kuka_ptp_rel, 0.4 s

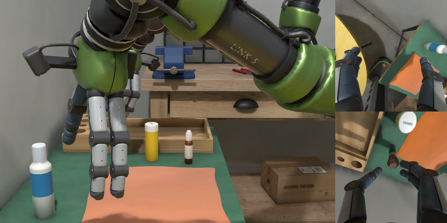R joints -26 11 101 -35 -85 -106, 569 -43 131, 20 16 -96, -67 74 -1, 38, tips 0 -28 145, 12 27 147, -12 27 147. L joints 33 6 115 46 -102 108, 491 381 176, 18 1 -98, 59 -80 10, 126, tips 0 75 145, 12 -74 147, -12 -74 147. Torso joints 675. Base. Camera 330 826 352, 13 -96 -25, -99 -14 0

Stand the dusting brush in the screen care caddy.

R: PTP_REL {A1 -0.16, A2 -1.07, A3 -5.92, A4 -0.68, A5 5.59, A6 4.24}
R: GRIP(36.3)
R: SET_thumb({thumb_x 0.0, thumb_y 2.3, thumb_z 0.4})
R: SET_index({index_x 0.0, index_y -1.6, index_z 0.2})
R: SET_middle({middle_x 0.0, middle_y -1.6, middle_z 0.2})
